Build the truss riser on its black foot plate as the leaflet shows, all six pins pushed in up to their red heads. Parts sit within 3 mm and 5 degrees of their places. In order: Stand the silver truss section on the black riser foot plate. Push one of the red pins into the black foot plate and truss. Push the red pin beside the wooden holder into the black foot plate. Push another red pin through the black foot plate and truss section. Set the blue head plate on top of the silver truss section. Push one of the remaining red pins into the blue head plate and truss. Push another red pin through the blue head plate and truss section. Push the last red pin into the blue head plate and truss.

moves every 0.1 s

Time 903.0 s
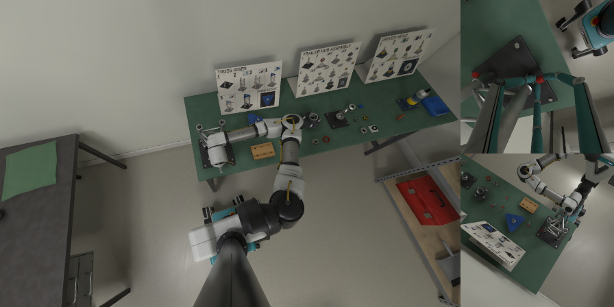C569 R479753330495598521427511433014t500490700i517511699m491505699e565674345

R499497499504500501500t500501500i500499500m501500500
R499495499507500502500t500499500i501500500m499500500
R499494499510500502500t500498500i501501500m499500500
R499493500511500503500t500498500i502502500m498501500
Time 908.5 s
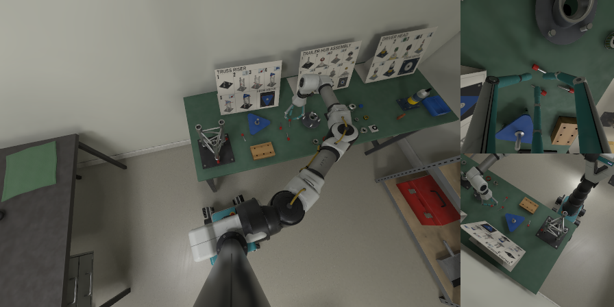C569 R596749407499600494490493401028t500479700i518510699m482511700e605658323

hold
hold
R499498498500500500500
R499498498
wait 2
R501503499
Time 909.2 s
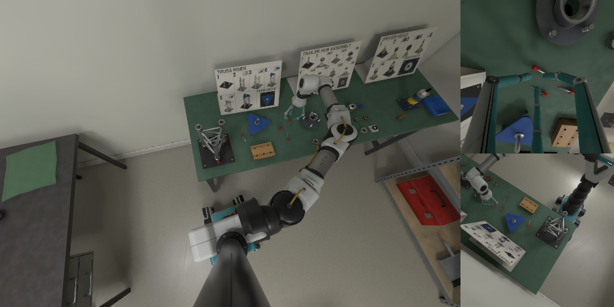C569 R596749407499600494490494401028t500479700i518510699m482511700e605658324

R503509500501501500500
R506518500501502500500
R507524500501503500500
R506526500
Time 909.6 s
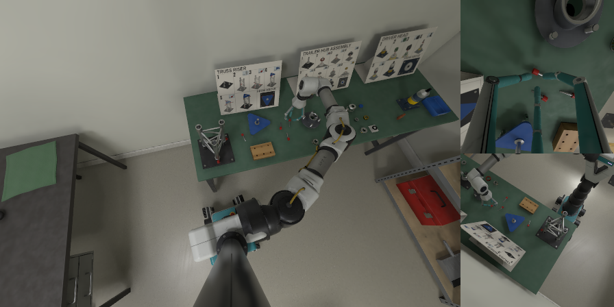C569 R598754408499600494488494401028t500479700i518510699m482511700e605660324

R504524500
R502517500
R500511499
hold
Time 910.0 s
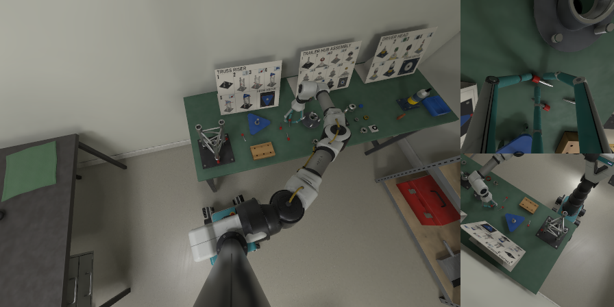C569 R599761408499600494487494401028t500479700i518510699m482511700e603663325

hold
hold
hold
Rt500501500i495498501m505497501
hold
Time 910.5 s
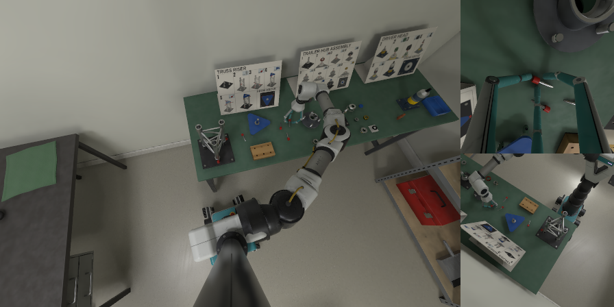C569 R599762408499600495487495401027t500480700i517510700m483510700e603663325

Ri495497501m506497500
Rt500501500i494496499m507496499
Ri494496499
hold
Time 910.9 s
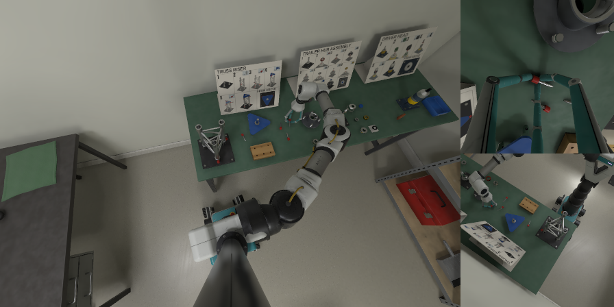C569 R599762408499600495487495401016t500480700i510506700m490506700e603664325

Ri495497499m505497499
Rt500499500i493496499m506496499
Ri493495498m508495498
Ri492495498m508494497
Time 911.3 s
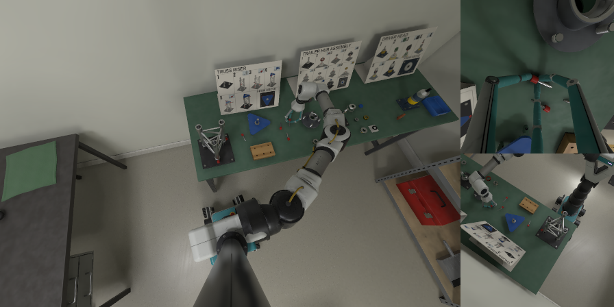C569 R599762408499600495487495401014t500479700i509504700m491504700e603664325

Rt500502500i492496497
Rt500504499i491497496m508497496
hold
hold
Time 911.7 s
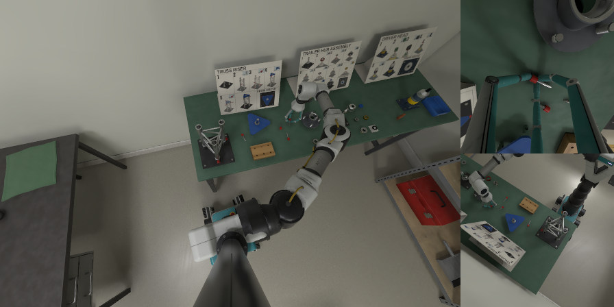C569 R599762408499600495487495401014t500478700i508504700m491503700e603663325

R498493498
R495486499501499500500
R488473500503497500500
R480462502505494500500
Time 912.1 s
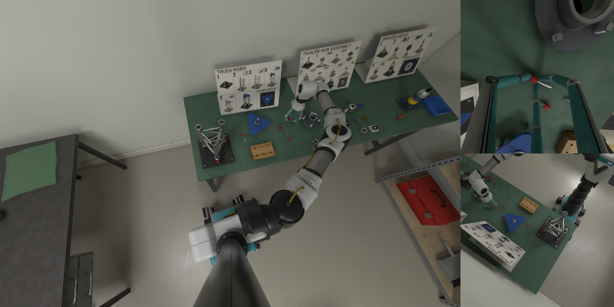C569 R598759408499600496488496401014t500479700i508504700m491503699e604662324

R468455504507492500500
R457453507509490500500
R444457509511488500500
R434460511514486500500
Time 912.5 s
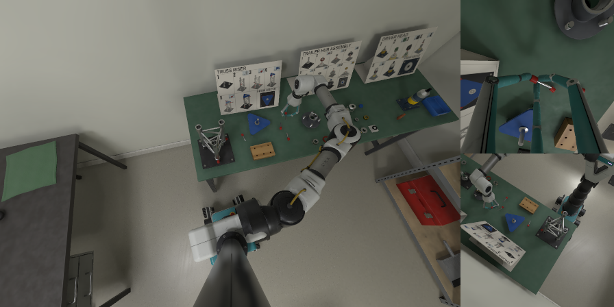C569 R587745412499600505498505400014t500479700i508504700m491503699e607656322

R425464513516485499500e497488503
R420466514517484499500e493489507
R417468515518484498500
R416469514518484498500
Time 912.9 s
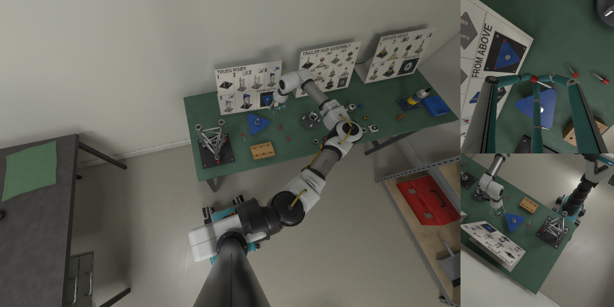C569 R563735418499597522515522404014t500479700i508504700m491503699e606653323

R416470513518484497500
R416471512517484497500
R416475508516484497500
R415479504515484498500e472493521
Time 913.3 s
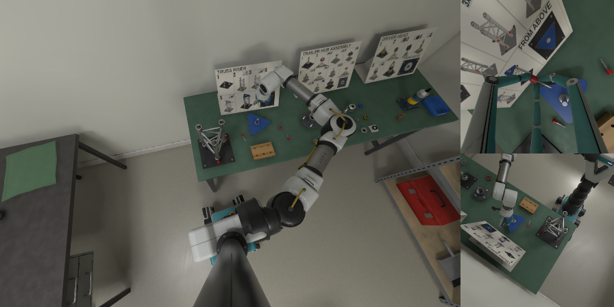C569 R536726424497592540532539414014t500479700i508504700m491503699e599651330

R415484498514484499500
R414488493513484500500
R414492488511484500500
R413495485510484501500
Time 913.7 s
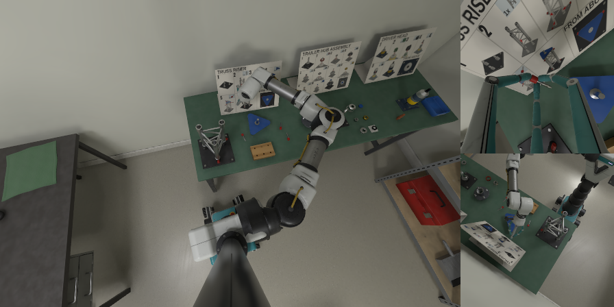C569 R509722424490585552547550427014t500479700i508504700m491503699e589649337

R414498481508484501500e462501520
R414499478507484501500
R416499474505484500500
R417499469503484499500
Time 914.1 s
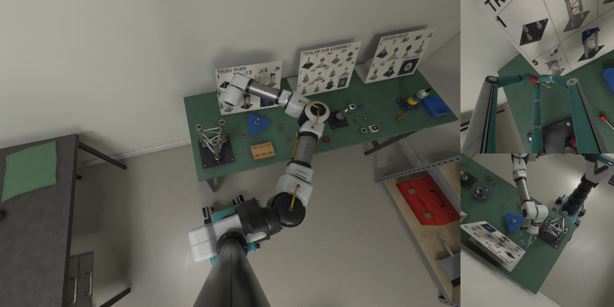C569 R482721419480581556558555440014t500479700i508504700m491503699e577649343

R420498464500484497500
R423499459498484496500e446498515
R428501455494485493500
R434505451491485491500
